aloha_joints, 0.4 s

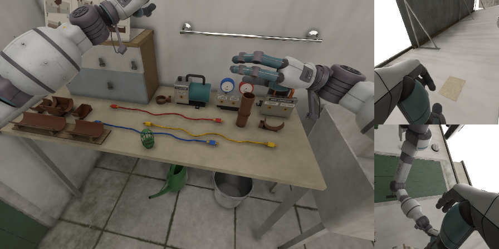R joints 97 48 -70 97 -1 57 37, 696 -9 364, 26 95 -19, -70 32 63, 98, tips 22 -1 153, 30 117 155, 6 117 154. L joints 83 57 -38 95 -21 10 55, 911 319 494, 97 -21 -14, 3 64 -76, 20, tips 24 -30 133, 25 -86 135, 8 -54 93. Torso joints 416. Base. Head 16 43. Camera 223 22 592, 70 19 -69, 27 -96 0
[1.449, 1.003, -0.656, 1.659, -0.367, 0.178, 0.957, 0.17, 0.024, -0.030, 0.133, 0.025, -0.086, 0.135, 0.008, -0.054, 0.093, 1.694, 0.844, -1.221, 1.695, -0.020, 0.990, 0.643, 0.82, 0.022, -0.001, 0.153, 0.030, 0.117, 0.155, 0.006, 0.117, 0.154, 0.416, 0.000, 0.000, 0.000, 0.271, 0.756]

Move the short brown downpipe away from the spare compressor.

[1.556, 1.034, -0.787, 1.606, -0.412, 0.301, 0.979, 0.17, 0.024, -0.030, 0.132, 0.025, -0.086, 0.135, 0.009, -0.054, 0.093, 1.771, 0.836, -1.266, 1.646, -0.140, 1.105, 0.664, 0.82, 0.022, -0.001, 0.153, 0.030, 0.118, 0.155, 0.006, 0.118, 0.154, 0.416, 0.000, 0.000, 0.000, 0.272, 0.756]
